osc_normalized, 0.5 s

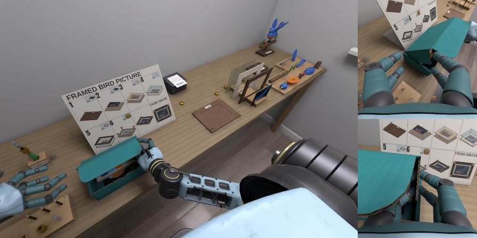R 476 -104 119, 95 6 -30, 9 -99 8, 0, tips 19 -5 131, 19 9 131, -19 7 131, -19 -7 130. L 471 168 191, 41 -71 -57, -82 -57 11, 60, tips 19 38 132, 19 -38 131, -19 -38 131, -19 38 131. Base. Head -34 49. Camera 115 -44 659, 54 -37 -75, -56 -83 0

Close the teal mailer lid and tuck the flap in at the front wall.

[0.000, 0.000, 0.000, 0.000, 0.000, 0.000, 1.00, 0.000, 0.000, 0.000, 0.000, 0.000, 0.000, 0.000, 0.000, 0.000, 0.000, 0.000, 0.000, 0.135, -0.066, -0.016, -0.016, 0.173, -0.431, -0.07, 0.000, 0.000, 0.000, 0.000, 0.000, 0.000, 0.000, 0.000, 0.000, 0.000, 0.000, 0.000, 0.000, 0.000, 0.000, 0.000, 0.000]
